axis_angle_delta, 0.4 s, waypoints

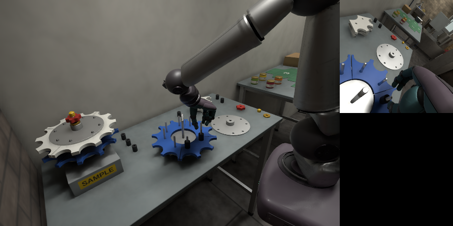R 408 -9 987, 0 1 -100, -26 -96 -1, 31, tips 14 24 124, 24 69 125, 6 70 125, -10 41 60, -22 40 54. Base. Camera 112 516 1374, 57 -67 -48, -79 -61 -8

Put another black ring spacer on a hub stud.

position: 2.6 -8.3 3.0; rotation: 0.00 0.01 1.00 14.9; gripper: 3.2; thumb: 0.0 -0.1 0.0; index: 0.0 0.0 0.0; middle: 0.0 0.0 0.0; ring: 0.0 0.0 0.5; little: 0.0 0.0 0.3
base: 0.0 0.0 0.0
